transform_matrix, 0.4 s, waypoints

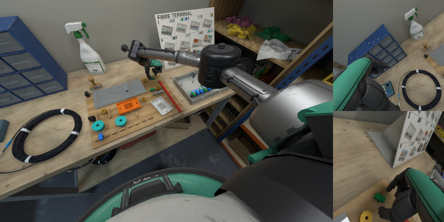R 653 -122 937, 3 0 -100, 59 -81 2, 24, tips 15 18 124, 15 70 126, 7 44 71, -10 40 64, -22 40 58. L 361 378 1301, 0 -1 -100, -99 -16 0, 96, tips 15 12 123, 21 -106 124, 4 -106 125, -13 -107 122, -28 -104 102. Base. Head -18 52. Camera 95 -23 1365, 54 -19 -82, -30 -95 2
right matrix: 0.809 0.587 0.033 0.653 0.587 -0.810 -0.002 -0.122 0.025 0.021 -0.999 0.937; gripper: 0.024; thumb: 0.015 0.018 0.124; index: 0.015 0.070 0.126; middle: 0.007 0.044 0.071; ring: -0.010 0.040 0.064; little: -0.022 0.040 0.058
left matrix: 0.164 -0.986 0.001 0.361 -0.986 -0.164 -0.007 0.378 0.007 0.000 -1.000 1.301; gripper: 0.096; thumb: 0.015 0.012 0.123; index: 0.021 -0.106 0.124; middle: 0.004 -0.106 0.125; ring: -0.013 -0.107 0.122; little: -0.028 -0.104 0.102
base: 0.000 0.000 0.000
head: -0.307 0.906

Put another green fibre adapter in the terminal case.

right matrix: 0.647 0.762 0.026 0.653 0.763 -0.647 0.005 -0.121 0.021 0.016 -1.000 0.954; thumb: 0.015 0.020 0.125; index: 0.015 0.073 0.126; middle: 0.006 0.043 0.074; ring: -0.010 0.040 0.066; little: -0.022 0.039 0.059
left matrix: 0.164 -0.986 0.001 0.361 -0.986 -0.164 -0.006 0.378 0.006 0.000 -1.000 1.301
